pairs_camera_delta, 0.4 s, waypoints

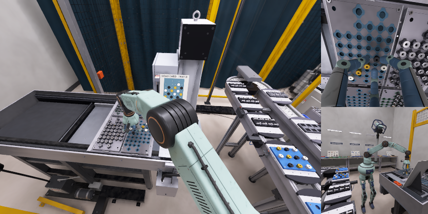R -170 147 741, 0 75 66, -87 -33 37, 29, tips 0 -22 146, 19 12 146, -20 11 146. Base. Camera 626, 0 -75 -66

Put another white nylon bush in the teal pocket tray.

position x=+146 y=+1 z=-47 rotation rx=+0.1 ry=+6.6 rz=+5.6 grip=+1 thumb thumb_x=+0 thumb_y=-1 thumb_z=+1 index index_x=+0 index_y=+0 index_z=+0 middle middle_x=+0 middle_y=+0 middle_z=+0 | base forward=+0 left=+0 turn_left=+0.0
